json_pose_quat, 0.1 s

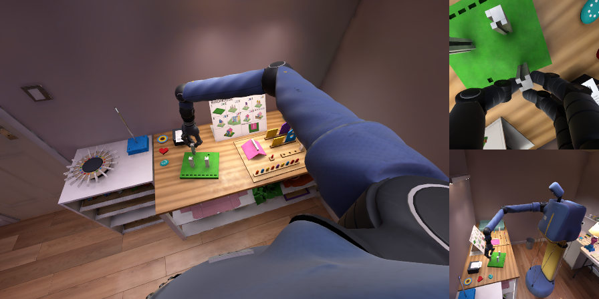R 854 -106 123, 1 2 -100, 74 67 3, 8, tips 0 -18 176, 15 18 178, -15 8 175. Base. Head -22 50. Camera 131 -33 911, 59 -24 -77, -37 -93 0
{"arm": {"position": [0.854, -0.106, 0.123], "rotation": [0.002, 0.408, 0.913, 0.013], "gripper": 0.008, "thumb": [0.000, -0.018, 0.176], "index": [0.015, 0.018, 0.178], "middle": [-0.015, 0.008, 0.175]}, "base": [0.000, 0.000, 0.000], "head": [-0.382, 0.872]}

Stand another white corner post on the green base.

{"arm": {"position": [0.853, -0.107, 0.121], "rotation": [0.003, 0.408, 0.913, 0.014], "gripper": 0.000, "thumb": [0.000, -0.010, 0.173], "index": [0.015, 0.006, 0.174], "middle": [-0.015, 0.008, 0.174]}, "base": [0.000, 0.000, 0.001]}
